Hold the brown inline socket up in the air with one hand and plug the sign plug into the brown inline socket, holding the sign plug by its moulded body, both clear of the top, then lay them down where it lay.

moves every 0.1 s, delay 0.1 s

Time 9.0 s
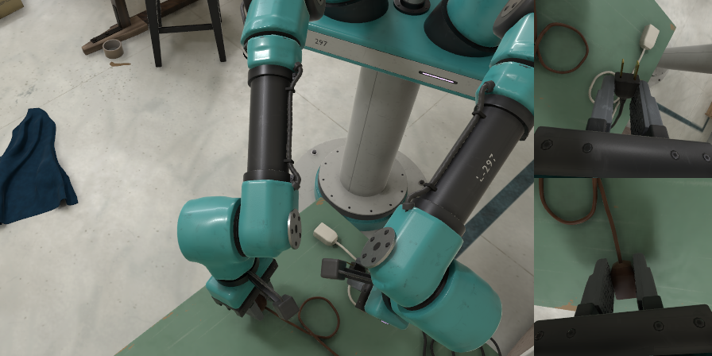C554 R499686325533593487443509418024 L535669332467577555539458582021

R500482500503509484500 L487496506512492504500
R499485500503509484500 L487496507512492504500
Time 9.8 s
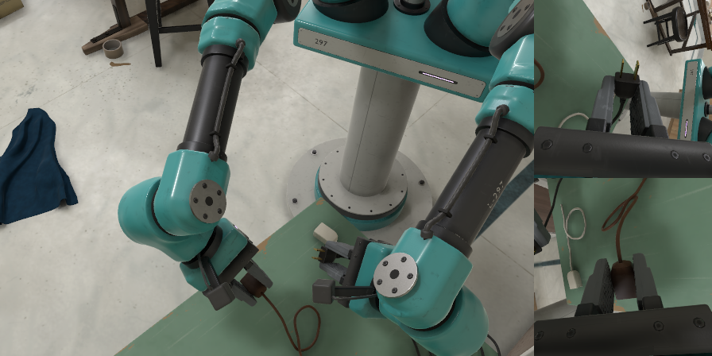C554 R499673325568570478434545439024 L524665338444550566525434571021

R498486499502510484500 L487495506512491504500
R498487499503510484500 L488496506512491504500
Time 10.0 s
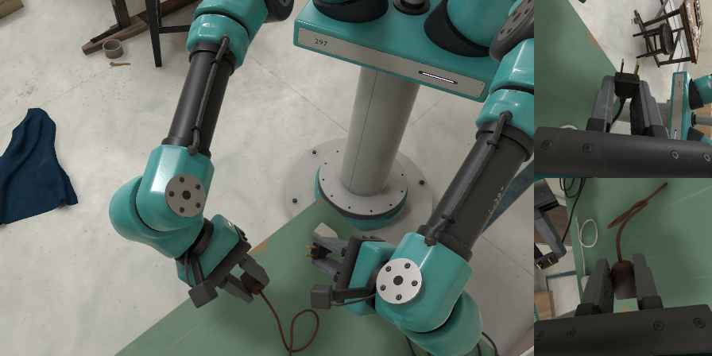C554 R498670325574562473435553445024 L521664339438542566523429567021

R497487499502510484500 L488495506512491504500
R497487499502510484500 L487495505511491504500
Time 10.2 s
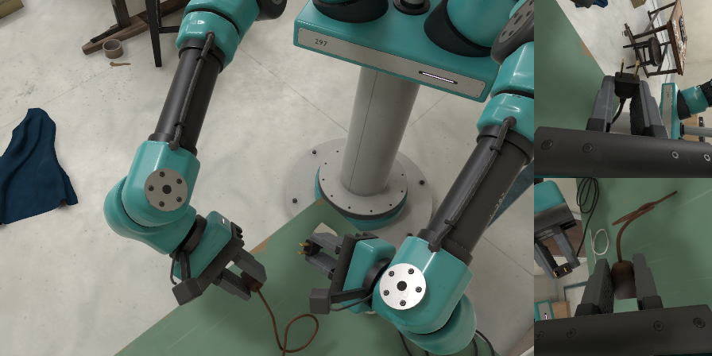C554 R498667325579553469438562452024 L518663340433534565521424561021

R496487500502510484500 L487495505511492504500
R497487499503510484500 L488495505512492504500
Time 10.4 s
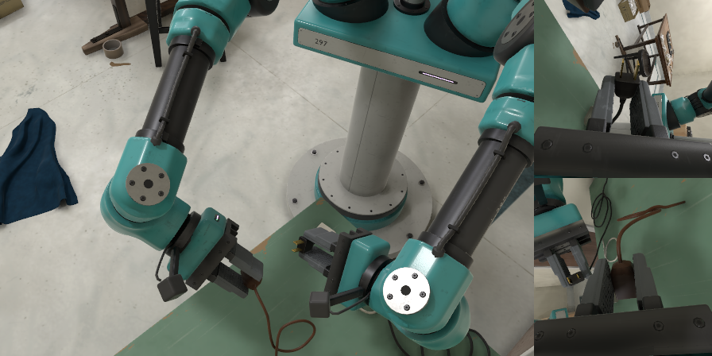C554 R497664324582544463443570457024 L515662342427527563519419556021

R496487499503509484500 L488495505512491504500
R496486499502510484500 L487495505512491504500
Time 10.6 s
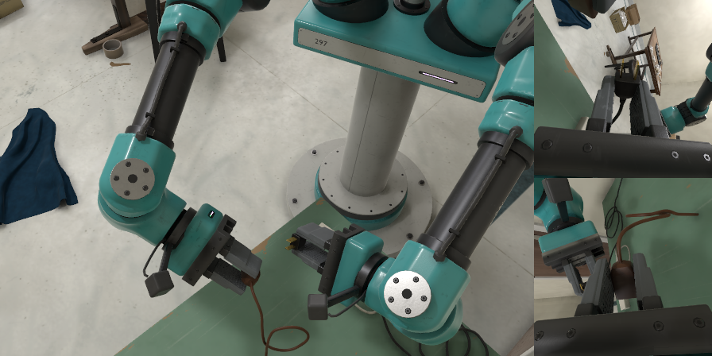C554 R496662324584535458449578463024 L513661343423519561518415550021

R496487499502510484500 L487495504511491504500
R496487499502510484500 L486495502511491504500
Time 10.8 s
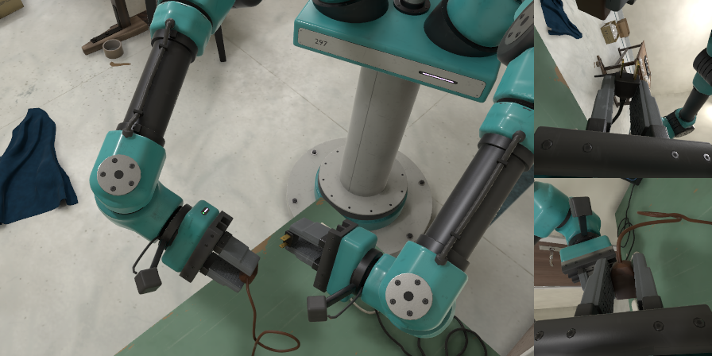C554 R496659324584526452456584468024 L510660344419512557518412543021

R496487499502510484500 L486495500512491504500
R496487499502510484500 L485495497512492504500
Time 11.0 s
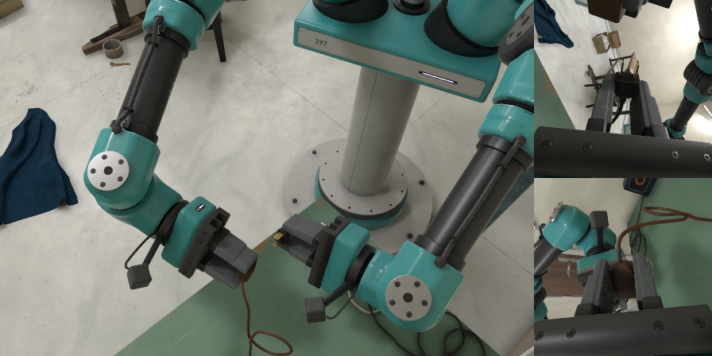C554 R495656324583517446464589473024 L506658344415505552518409537021

R495487499503509485500 L485495495511492504500
R495490499502507488500 L487496496509493503500
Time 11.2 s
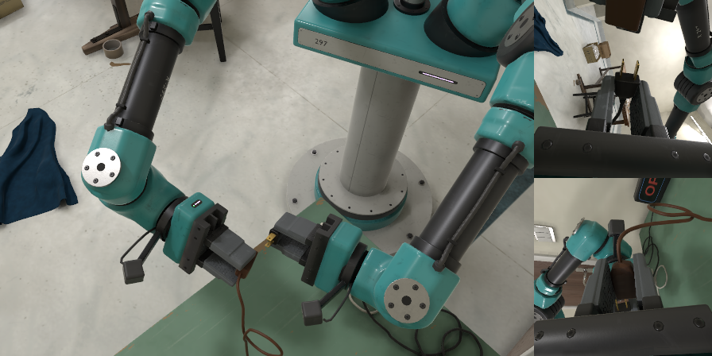C554 R494653323580508440473593477024 L503657343412498547518406530021

R497493500501505492500 L491497497507495502500
R499497500500503495500 L495498498
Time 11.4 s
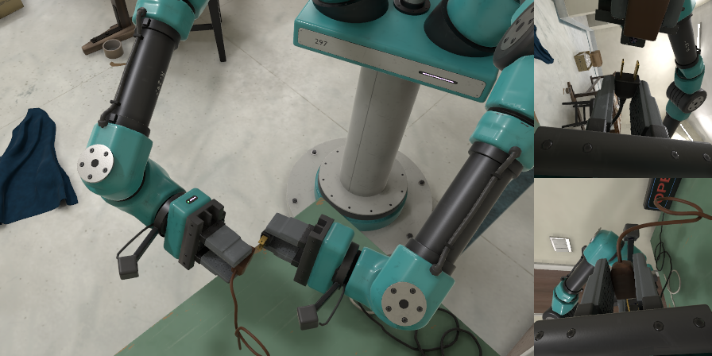C554 R493651323577503437480596480024 L501656342410493542519405524021

hold
R500500500500500500500
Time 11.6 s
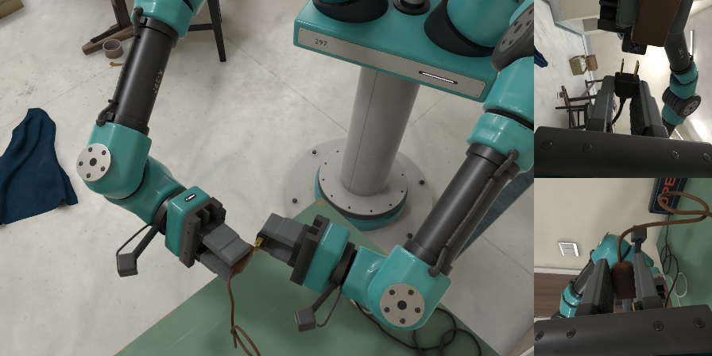C554 R493651323576501435482596480024 L500656342409492541519405523021

hold
hold
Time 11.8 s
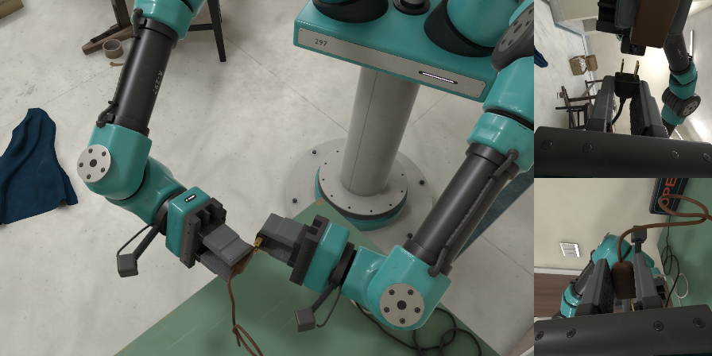C554 R493650323576501435482596480024 L500656342409492541519405523021

hold
hold
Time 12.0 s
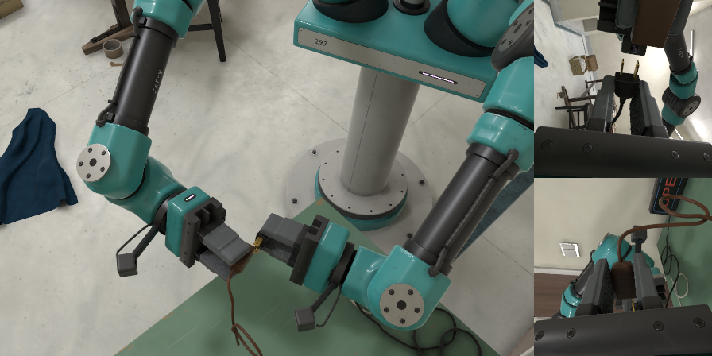C554 R493650323576501435482596480024 L500656342409492541519405523021

hold
hold
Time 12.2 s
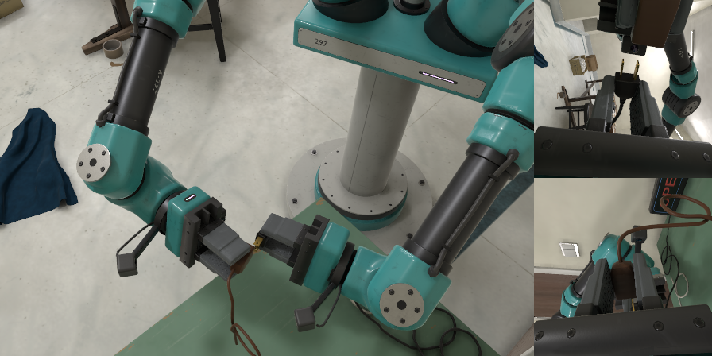C554 R493650323576501435482596480024 L500656342409492541519405523021

hold
L497495499500499501500
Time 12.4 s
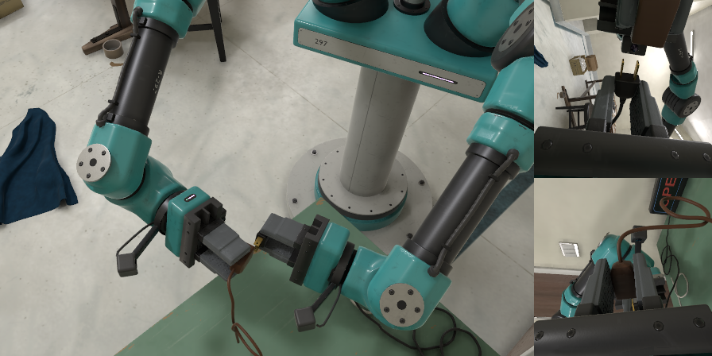C554 R493650323576501435482596480024 L500656342409492541519405523021

L494491497500499502500
L495492497500500502500
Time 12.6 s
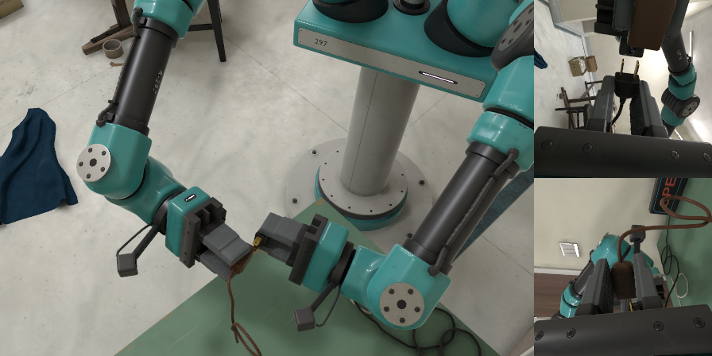C554 R493650323576501435482596480024 L499654341409491541520405523021

L497496497
hold
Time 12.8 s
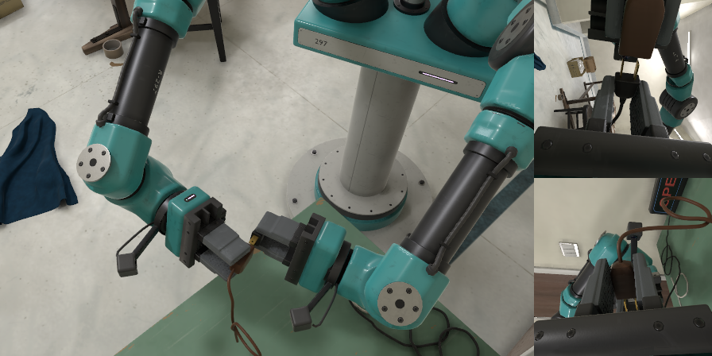C554 R493650323576501435482596480024 L498653341409490541521405523021

L499499500
hold
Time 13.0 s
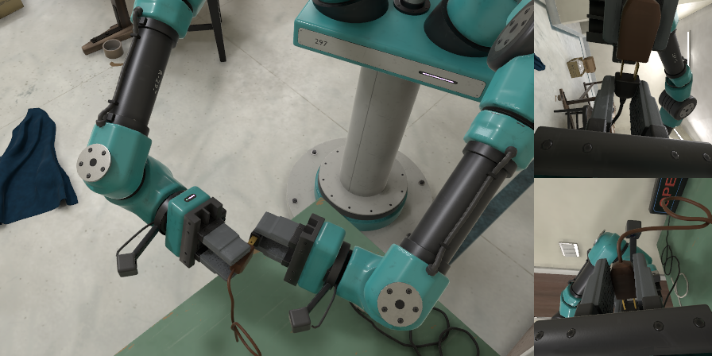C554 R493650323576501435482596480024 L498653341409490541521405523021

hold
L500500499
L499500498
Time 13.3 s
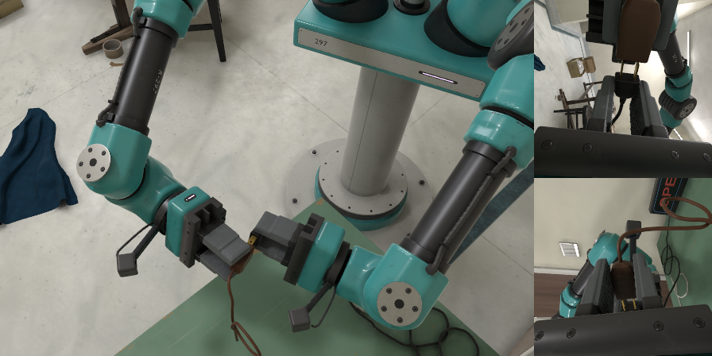C554 R493650323576501435482596480024 L498653341409490541521405523021

L499500498
L499499497
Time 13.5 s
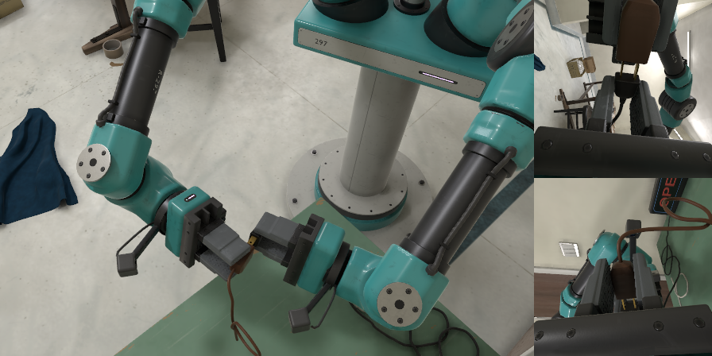C554 R493650323576501435482596480024 L497653340409490541521405523021

L498498496
L498499497
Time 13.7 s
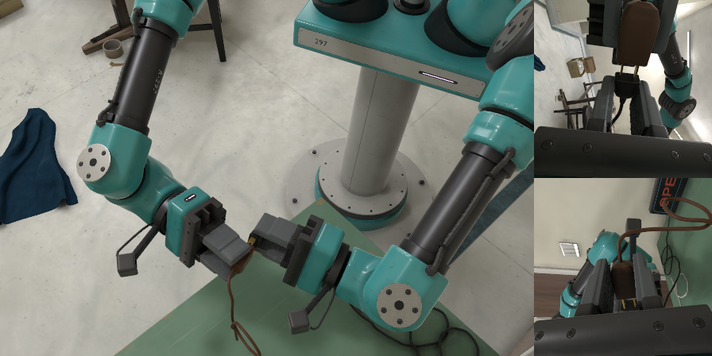C554 R493650323576501435482596480024 L497653339409490541521405523021

L499499498
hold
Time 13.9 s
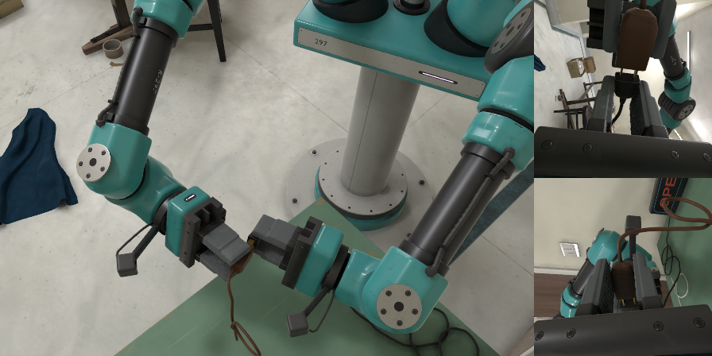C554 R493650323576501435482596480024 L497652339409490541521405523021

hold
hold
L498499497
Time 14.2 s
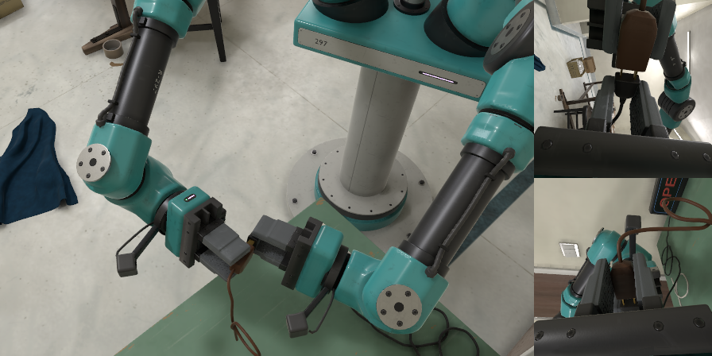C554 R493650323576501435482596480024 L497652339409490541521405523021

L496498494
L496497493
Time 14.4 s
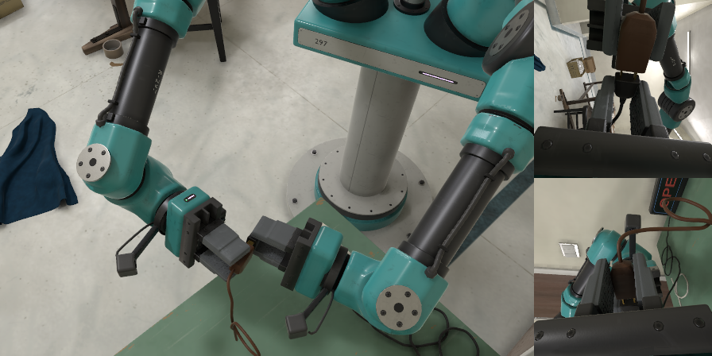C554 R492650323576501435481596480024 L496652338409490541521405523021

L496497492
L496497492
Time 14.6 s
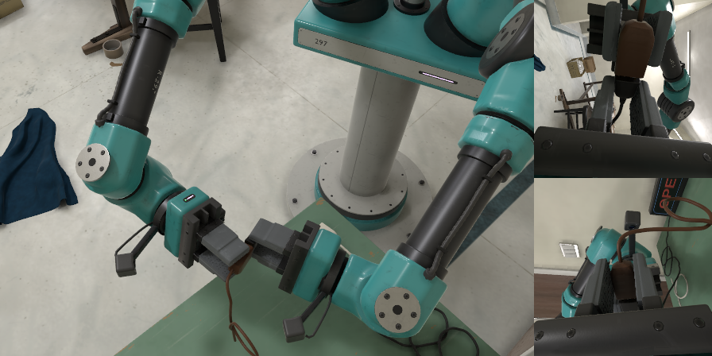C554 R492650323576501434481596480024 L496652337410490542521405523021

L496497492
L496496491
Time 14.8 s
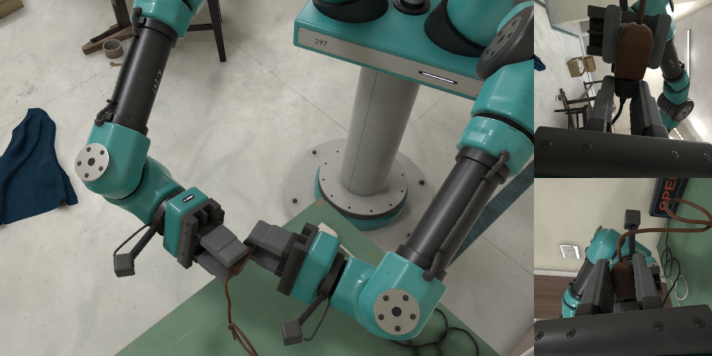C554 R492650322575501434481596480024 L495651336410490542521405523021

L496497492
L496497493
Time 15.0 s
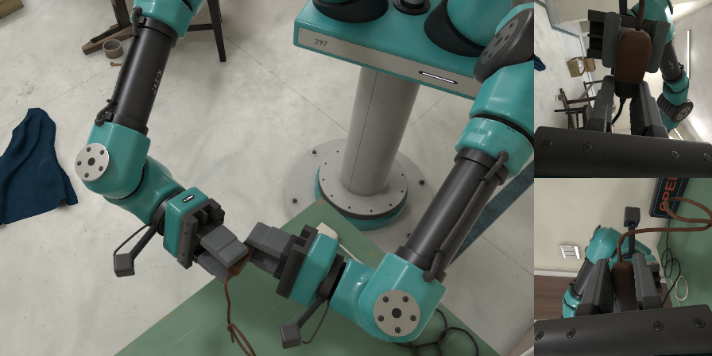C554 R492650322575501434481596480024 L495651335410490542522405523021

L497498494501498500500
L499499498
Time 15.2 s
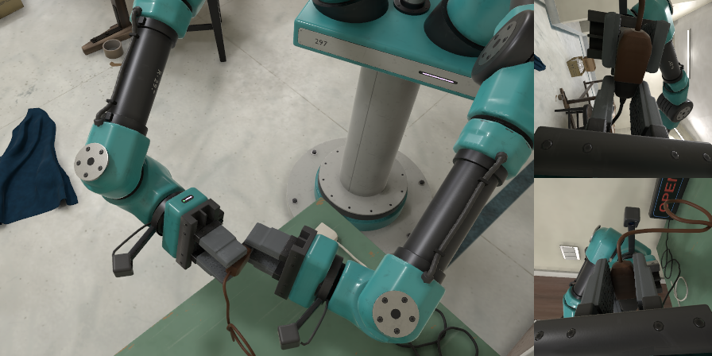C554 R491650322575501434481596480024 L495651335410490543522405523021

L501500502
L502500505
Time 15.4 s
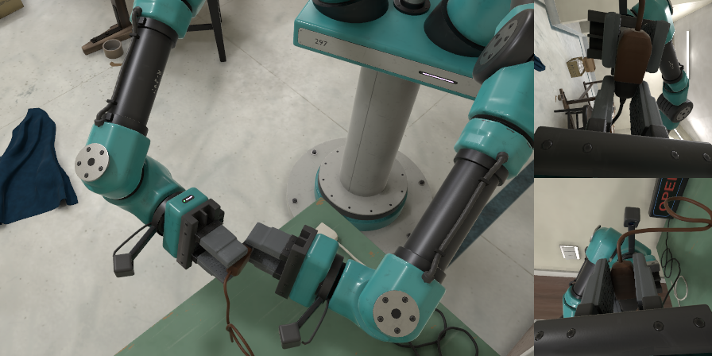C554 R492650323575501434481596480024 L495651336410490541521405523021

L503501506
hold
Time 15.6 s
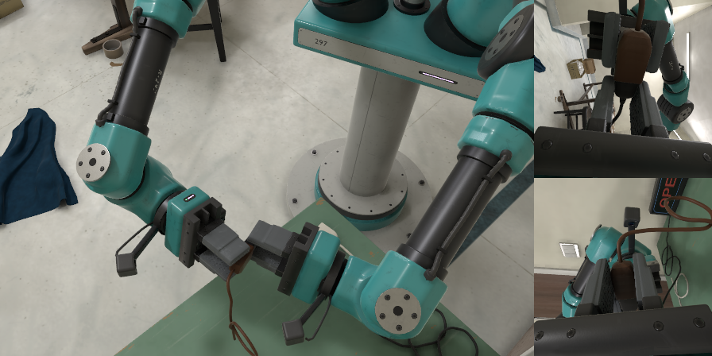C554 R493650324576501435482596480024 L496652337409490540521405523021

L501500503
hold
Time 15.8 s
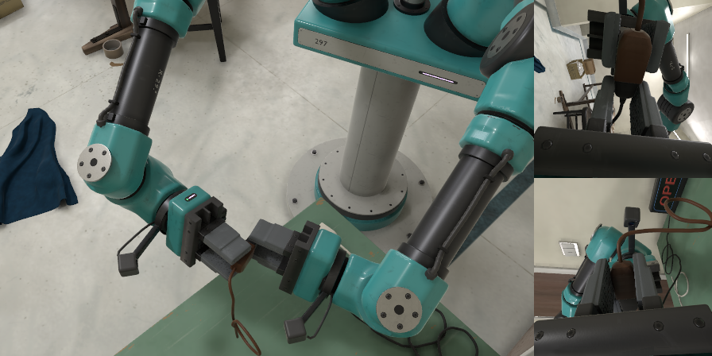C554 R493650324577501436482596480024 L496652337409490540521405523021

hold
L500500500500500500500
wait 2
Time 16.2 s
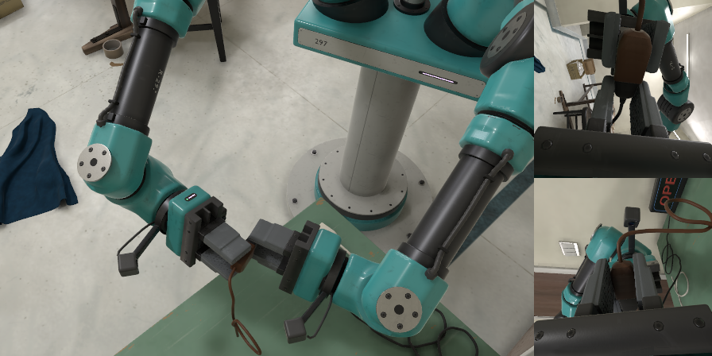C554 R493650324577501436482596480024 L496652337409490540521405523021

hold
L500500500
hold
